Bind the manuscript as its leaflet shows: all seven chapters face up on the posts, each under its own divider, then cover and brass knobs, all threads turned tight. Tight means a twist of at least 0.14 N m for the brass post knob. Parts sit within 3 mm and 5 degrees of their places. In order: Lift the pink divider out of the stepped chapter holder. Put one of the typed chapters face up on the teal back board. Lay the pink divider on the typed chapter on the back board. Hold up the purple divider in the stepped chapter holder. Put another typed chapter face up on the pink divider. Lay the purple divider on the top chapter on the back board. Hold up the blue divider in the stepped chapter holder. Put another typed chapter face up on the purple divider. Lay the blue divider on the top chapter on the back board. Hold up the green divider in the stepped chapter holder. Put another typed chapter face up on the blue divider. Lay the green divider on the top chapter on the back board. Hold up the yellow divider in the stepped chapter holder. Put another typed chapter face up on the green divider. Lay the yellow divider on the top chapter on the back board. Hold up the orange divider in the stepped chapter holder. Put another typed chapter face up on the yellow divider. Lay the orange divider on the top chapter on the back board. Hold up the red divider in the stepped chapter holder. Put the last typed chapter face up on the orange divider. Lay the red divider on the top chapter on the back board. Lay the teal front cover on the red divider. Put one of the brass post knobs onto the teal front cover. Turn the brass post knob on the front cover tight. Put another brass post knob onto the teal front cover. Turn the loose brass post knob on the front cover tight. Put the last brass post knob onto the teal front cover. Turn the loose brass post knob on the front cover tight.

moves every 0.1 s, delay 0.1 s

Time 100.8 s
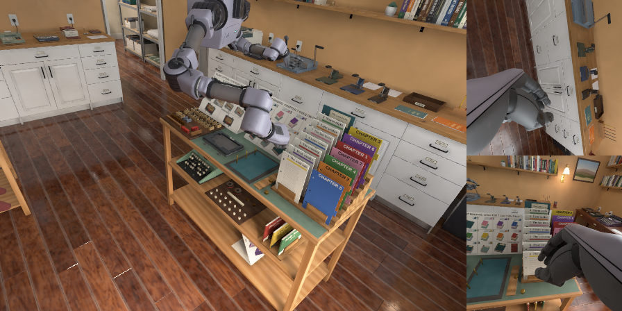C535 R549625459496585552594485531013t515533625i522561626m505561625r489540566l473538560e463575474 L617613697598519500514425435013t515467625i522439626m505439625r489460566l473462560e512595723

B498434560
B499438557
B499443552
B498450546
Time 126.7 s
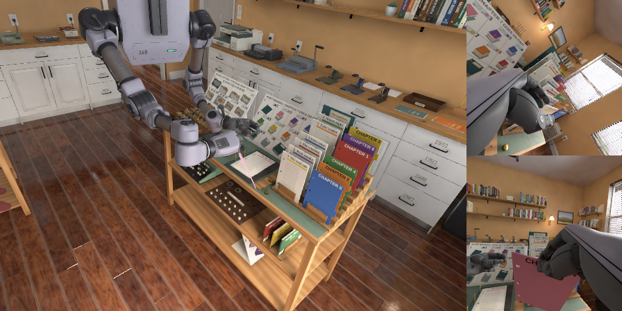C535 R515628458535561571580441511000t515542624i521553626m505553625r488543555l472540551e428607480 L536646514548498413413500452021t515471624i522435625m505435625r489460566l473462560e456632612

R513499503 L474483452516509471500
R504500500500500499500 L475486455516508473500
Rt506532483i498478490m500487493 L480490466513507479500
Rt505525488i499482492m500490495 L487494478508505487500
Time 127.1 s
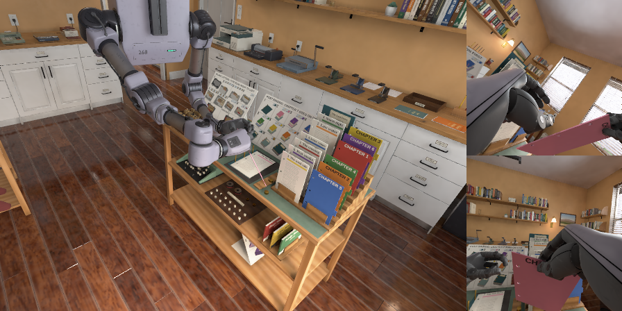C535 R522627461534560572579440513000t515542624i521553626m505553625r488543555l472540551e433600478 L526640498540500408415538463021t515471624i522435625m505435625r489460566l473462560e456635602

L494497490504503493500
hold
hold
hold
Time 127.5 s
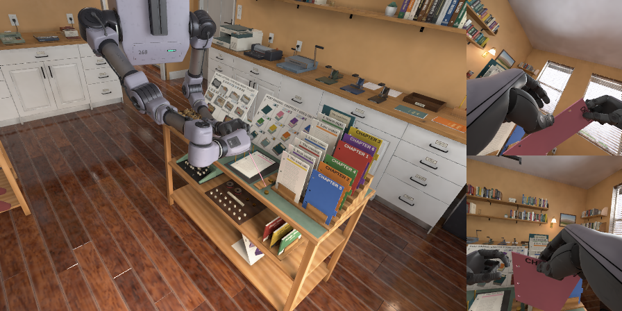C535 R522628461535560572579440513000t515542624i521553626m505553625r488543555l472540551e432600477 L521637490535503406422556472021t515471624i522435625m505435625r489460566l473462560e457636600

hold
L501500493501498504500
L503501486502496508500
L504501479502496508500
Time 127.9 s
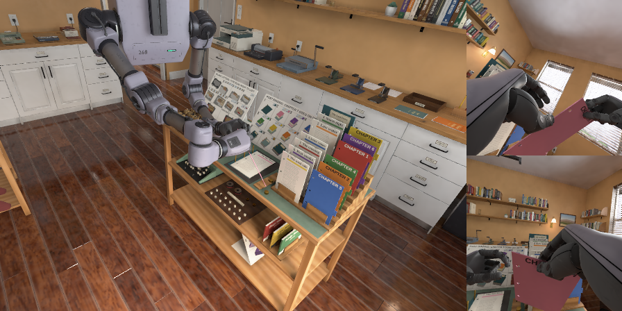C535 R522628461535560572579440513000t515542624i521553626m505553625r488543555l472540551e432600477 L521638489536504407421554472021t515471624i522435625m505435625r489460566l473462560e456636599

L505502478502497506500
L506502481
L505503485501499501500t500498500m500501500
L503501492t500495500i500503500m500504500
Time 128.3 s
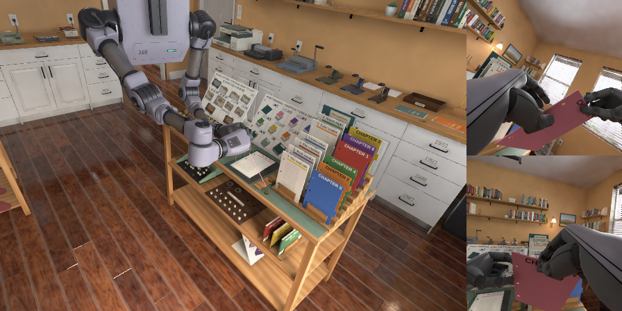C535 R522628461535560572579440513000t515542624i521553626m505553625r488543555l472540551e432600478 L523639481539509409418548470021t515471624i522435625m505435625r489460566l473462560e454637589

hold
Lt500496500i500503500m500504500
Lt500496500i500504500m500504500
Lm500504500
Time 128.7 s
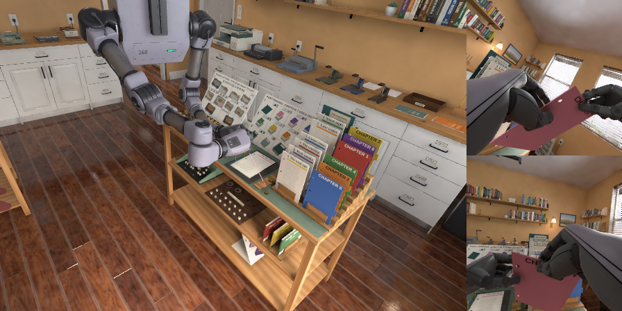C535 R522628461535560572579440513000t515542624i521553626m505553625r488543555l472540551e432600478 L524639479540510409418548469013t515466624i522438625m505439625r489460566l473462560e455637587

Lt500496500i500504500m500504500
Lt500496500i500504500m500504500
Lt500496500i500504500m500504500
Lt500496500i500504500m500505500
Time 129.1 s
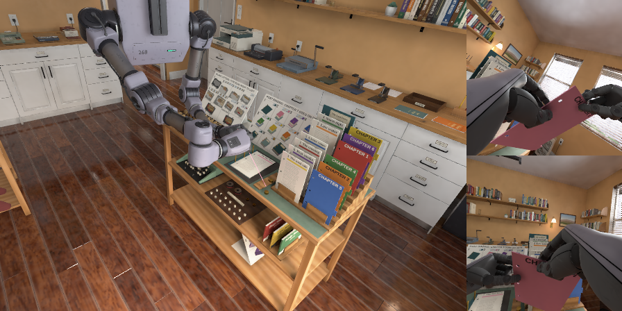C535 R522628461535560572579440513000t515542624i521553626m505553625r488543555l472540551e432600477 L524639479540510409418548469004t515462624i521443625m505444625r489460566l473462560e454637587

Lt500496500i500504500m500505500
Lt500501500i500504500m500499500
Lt501486495i500505498m500506497r500500499l500500499
Lt503472487i499511495m500512493r500500497l500500497
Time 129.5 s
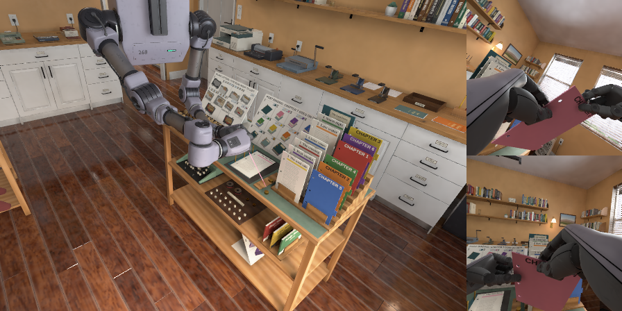C535 R522628461535560572579440513000t515542624i521553626m505553625r488543555l472540551e432600477 L524639479540510409418548469000t515460625i521446625m505447626r489460566l473462560e454637587

Rt503525488m500490494 Lt505463479i499516491m500517489
Lt506465480m500517489r500500497l500500497
Rt503519492i499486494m500492496 Li499517492m500518490r500500497l500500498
Rt501507498i500495498m500497499 Lt506466481l500500498
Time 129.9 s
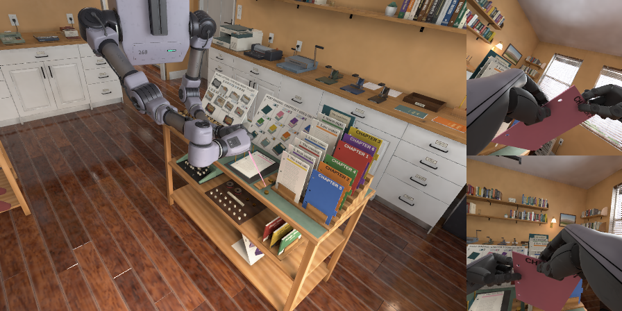C535 R522628461535560572579440513000t515542624i521553626m505553625r488543555l472540551e432600478 L524639479540510409418548470000t514457624i521447625m505447625r489460562l473462556e454637587

Rt501500500i500501500m500501500 Lm500518489r500500497l500500498
Rm500501500
Rt500500499m500501500 Li499518491r500499497l500499498
Rt500499500i500500499m500501500
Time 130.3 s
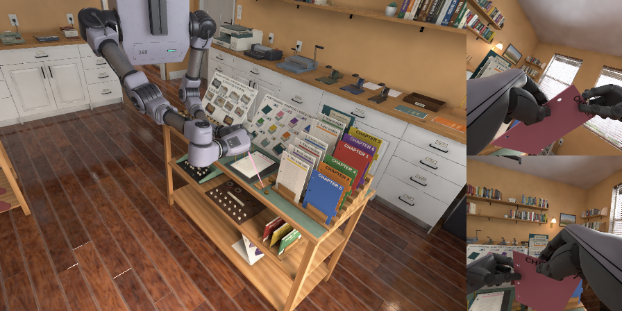C535 R522628461535560572579440513000t516540625i521555626m505554626r488543555l472540551e432600478 L524639479540510409418548470000t514457624i521447625m505447625r489460559l473462554e454637587

Rt500497500i500502500m500503500
Rt500493500i501508500m500506500r500499503l500499502 Lt507466481r500499499l500499499
Ri501507499m500506500r500499505l501498505
Ri500504499r500499505l501498506
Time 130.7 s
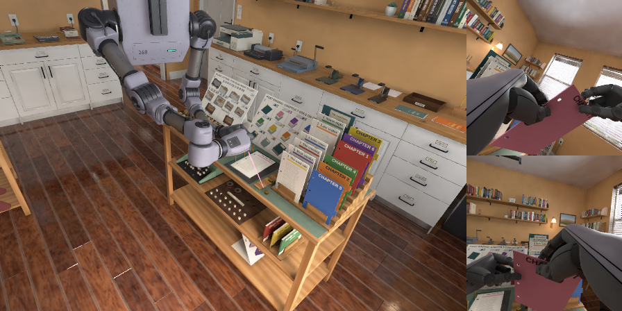C535 R522628461535560572579440513006t516537625i521558626m505557626r488543556l472540551e432600477 L524639479540510409418548470000t514457624i521447625m505448625r488459557l473461552e454637587

Ri500500499r500499506l500498505 Lm500517490r500499499l500499499
Ri500499500r500499505l500499504
Rr500499504
hold
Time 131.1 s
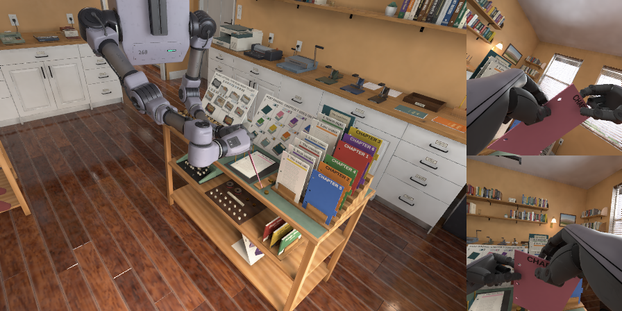C535 R522628461535560572579440513014t516533624i522562625m505561626r489541564l473537558e432600477 L524639479540510409418548469000t515457624i521447625m505448625r488457556l472460551e454637587

R500499499 L500501501
R497495494 L501504506
R494490488 L502507513499500502500
R487487483500501501500 L506511524496499509500
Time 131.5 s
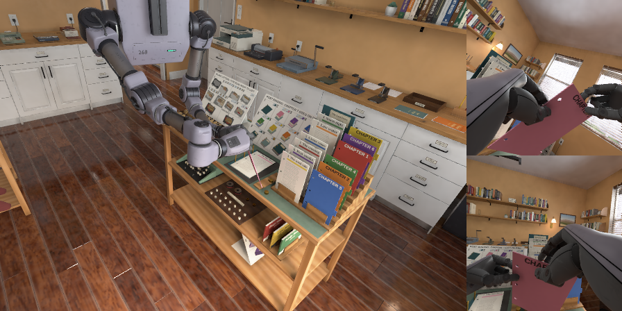C535 R521626459535560572579440513014t516533624i522561625m505561626r489540565l473537559e432600477 L524640480540510409418548469000t515457624i521447625m505448625r488457555l472460551e455637588

R478487479499502502500 L510514535492498516500
R463495479499504503500 L514518545487498524500
R450501480499505505500 L518520552484497531500
R442507482500507506500 L518521553483495533500
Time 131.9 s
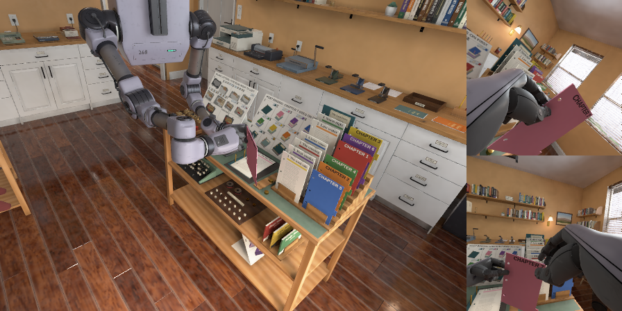C535 R509622450536563569581443510014t516533624i522561625m505561626r489540565l473537559e426605476 L529646496539508408409519464000t515457624i521447625m505448625r488457555l472460551e455636599

R439507481499507506500t499500500 L516521550484494532500
R438507481499507506500 L511519540486494526500
R439507481500507506500 L509516532489494520500
R437508480500507506500 L508517533488494521500
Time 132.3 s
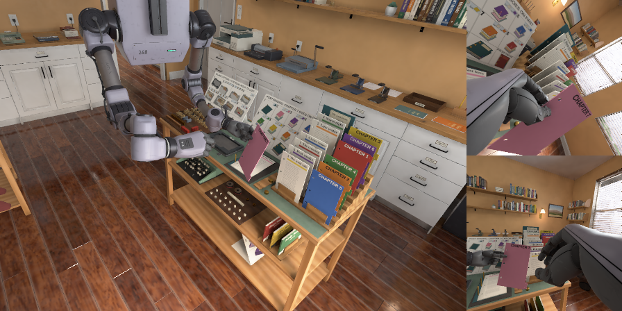C535 R484625443537567564587450502014t515533624i522561625m505561626r489540565l473537559e408619478 L536654515541506409413473459000t515457624i521447625m505448625r488457555l472460551e454631613

R436507480499507507500 L508520538487493525500
R438507481499507507500 L507523541486492526500
R438507480499507506500 L506523541486491526500
R439507481499507506500 L504521535488491523500
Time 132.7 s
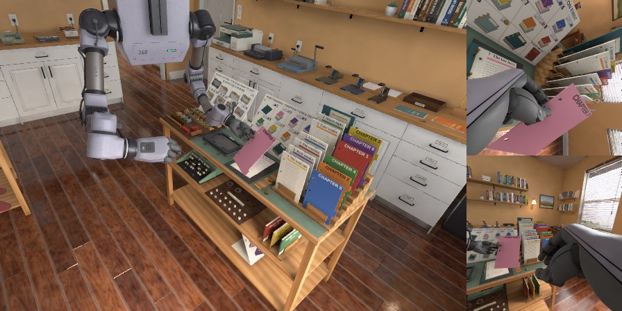C535 R457628435537571559591459493014t515533624i522561625m505561626r489540565l473537559e383624475 L539663531547505412432438460000t515457624i521447625m505448625r488457555l472460551e456627623

R439507481499507506500 L503518529489492520500
R439507480499508506500 L502521532488490522500
R438507480499508506500 L501527540486488527500
R439507481499507507500 L498531544485486530500
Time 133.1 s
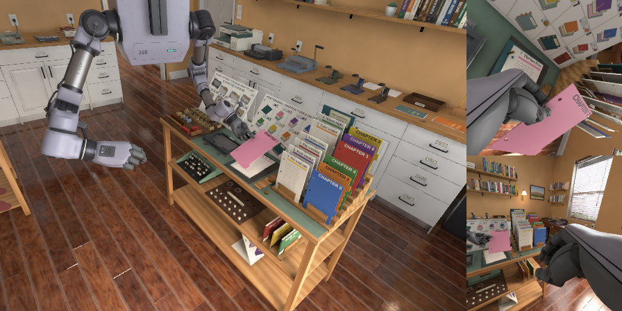C535 R431631427537576553593466483014t515533624i522561625m505561626r489540565l473537559e356620473 L541672545556508418462414466000t515457624i521447625m505448625r488457555l472460551e459621633

R439507481499507507500 L498532544485484530500
R438507480499508506500 L497531539487485527500
R439507481499508506500 L497529530490489522500
R439507480499507507500 L498527518494494513500
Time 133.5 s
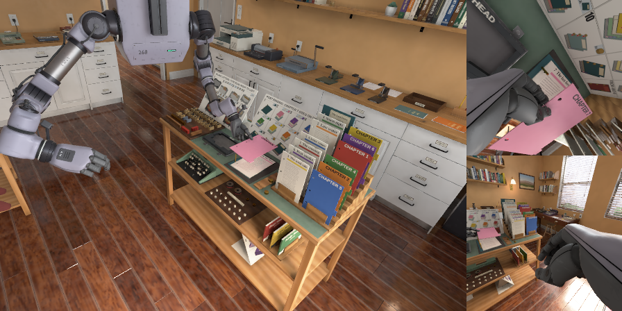C535 R409634420536579549593474475014t515533624i522561625m505561626r489540565l473537559e332607472 L541683561566516427502402480000t515457624i521447625m505448625r488457555l472460551e466612644

R440506480498507506500 L500523507498497505500
R443505482498507506500 L500517501
R450505484499506506500 L500510500
R463505489500504504500 L500504501
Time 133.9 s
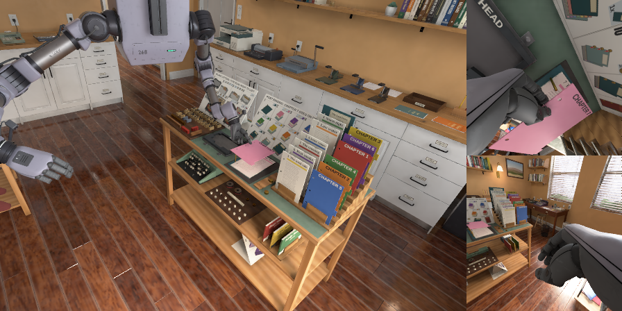C535 R381637411533584543592482464014t515533624i522561625m505561626r489540565l473537559e318593473 L540694565568521430515402486000t515457624i521447625m505448625r488457555l472460551e468613643

R474504492499503503500
R486501496
R495500498500501501500 Lt507467481i498519490
hold
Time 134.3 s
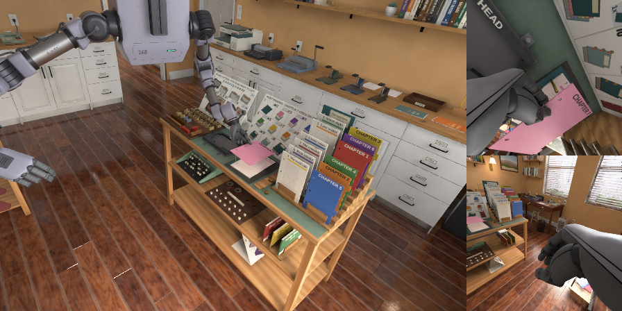C535 R371638409532585541591485461014t515533624i522561625m505561626r489540565l473537559e315587473 L540694566568521430515402485000t515457624i521447625m505448625r488457555l472460551e467613642

hold
R510499503500499499500t500498500i500502500m500502500 L500492500
R521498507500497498500t500495500i500504500m500505500 L500484498500501499500
R534497511501496497500m500504500 L503474489504504493500
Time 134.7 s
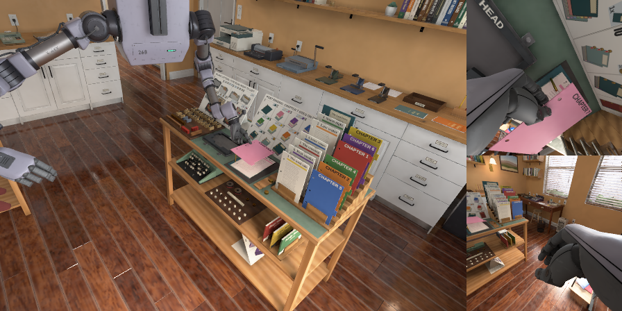C535 R374638409532585542591485461016t515532624i522562625m505562626r489540565l473537559e315588473 L540692565568521430515402485000t515457624i521447625m505448625r488457555l472460551e467613643

R543495513501495496500 L504467477507507485500
R552493515501494495500i500501500 L505464463511511475500
R558492517501493494500 L505464455514514469500
R561492518501493494500 L504466451515514467500
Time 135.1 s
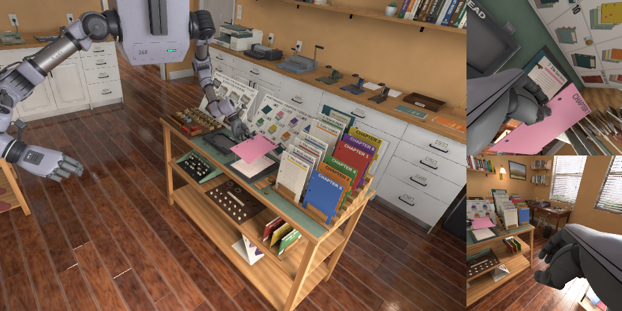C535 R393635415534583545593480468023t515528624i522565625m505566626r489540565l473537559e321596473 L542679554563512424486405473000t515457624i521447625m505448625r488457555l472460551e465614642

R561492518501494494500 L502468452515512469500
R561492519501494493500 L500474459513510474500
R561492518501493493500 L499479466510508478500
R560493518501493494500 L498481468510507479500
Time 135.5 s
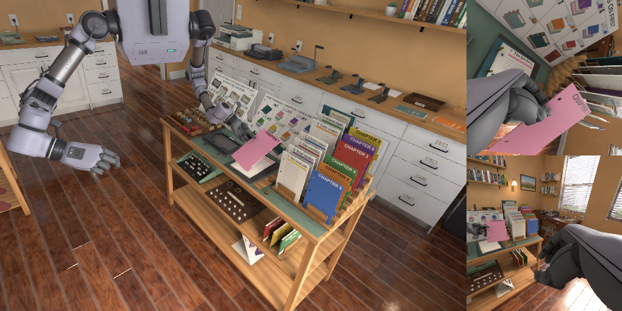C535 R418632422536579550593471477023t515528624i522566625m505566626r489540565l473537559e337611472 L542666535554504416445426461000t515457624i521447625m505448625r488457555l472460551e457624628

R562492519501493494500 L496478464511507477500
R561492518500493494500 L493476458513508475500
R560492518500493494500 L492477456514508473500
R561492519501493494500 L492480460512507476500
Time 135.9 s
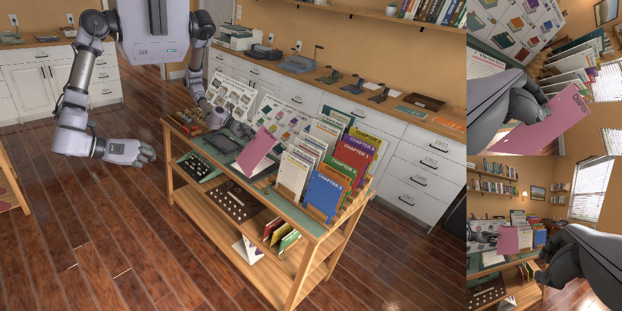C535 R444629430538575554592464487023t515528624i522566625m505566626r489540565l473537559e362622473 L539657519546502411420457458000t516457624i521447625m505448625r488457555l472460551e455629617

R561492518501493494500 L493483466510505480500
R561493519501493494500 L491484465510505479500
R559493518501494494500 L488482460511505475500
R560492518500494494500 L485480453513505471500m500515491
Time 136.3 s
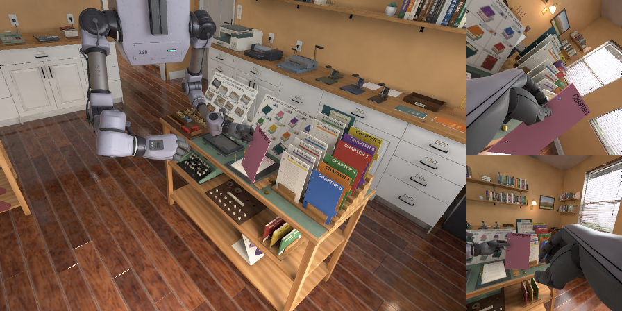C535 R470625437538571560590456495023t515528624i522566625m505566626r489540566l473537559e390624475 L535649503541502409409492459000t516457624i521447625m505448625r488457555l472460551e456634606

R560492518500494494500 L482480449514505469500
R562492519501493494500 L481480448514505469500
R559492518501494494500 L483483454512504473500
R554493516500495495500 L487489467509503480500
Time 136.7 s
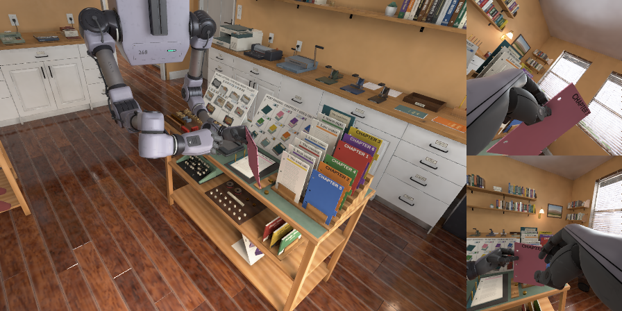C535 R496622445538566565585448503023t515528624i522566625m505566626r489540565l473537559e412617478 L527641482537503407414539467000t516457624i521447625m505448625r488457555l472460551e457637592

R548494514500495495500 L491493479506503487500
R537495511500496496500 L496497491503502494500
R526497508500498497500
R512499503
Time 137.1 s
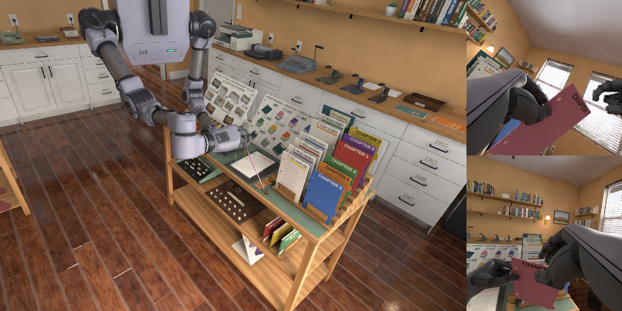C535 R514619451537564568581443509023t515528624i522566625m505566626r489540565l473537559e427605476 L523638474536504407421555472000t516457624i521447625m505448625r488457555l472460551e459638585

hold
R500500499
hold
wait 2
R504504503500499503500 Lt505467482i498520490
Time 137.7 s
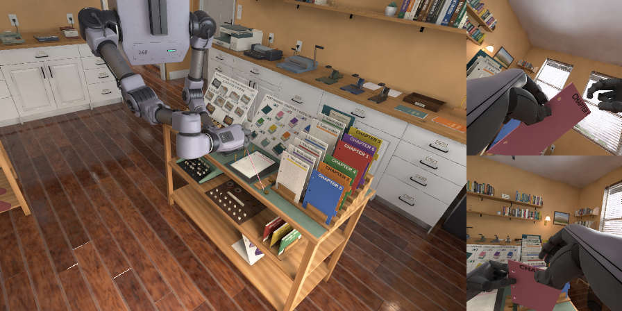C535 R517619451538563568581442509023t515528624i522566625m505566626r489540565l473537559e429603476 L523638475535504406421555472000t516457624i521447625m505448625r488457555l472460551e459638585

R509509508500499506500
R511511512500499505500
R509513513500500503500
R506512512500500502500
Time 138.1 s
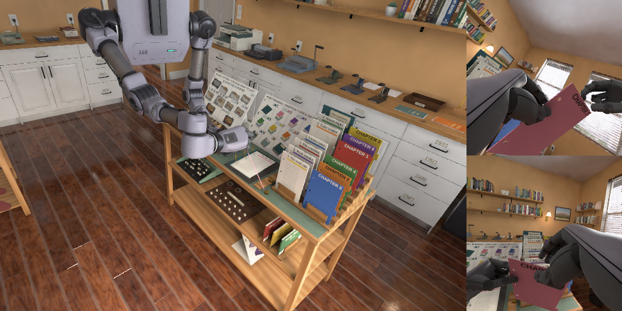C535 R519622454533565568584447510023t515528624i522566625m505566626r489540566l473537559e431601477 L523638475535504406421555472000t515457624i521447625m505448625r488457555l472460551e459638585

R505510510
R503505506
hold
R500500500
